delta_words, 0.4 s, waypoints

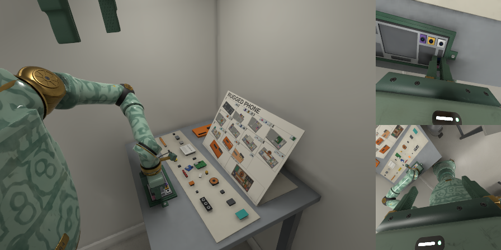R -121 6 277, 0 100 0, -5 0 -100, 110. L -161 576 500, 0 100 -1, 39 -1 -92, 9. Base. Camera 603, -4 50 87, 100 8 0

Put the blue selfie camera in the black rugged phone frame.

R right 0 L up 1 tipaway 0 open 15 B500500500
